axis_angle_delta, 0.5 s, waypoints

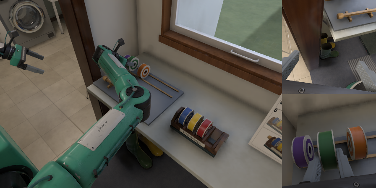R 777 148 100, 77 -5 -64, -6 -100 0, 28. L 429 398 185, 63 -37 -68, -50 -87 0, 110. Camera 168 -473 741, 52 47 -71, 64 -76 -3

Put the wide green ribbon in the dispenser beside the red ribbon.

right position: -5.0 -5.8 6.1; rotation: 0.09 0.98 0.17 0.5; gripper: 1.5
left position: 0.0 0.1 0.0
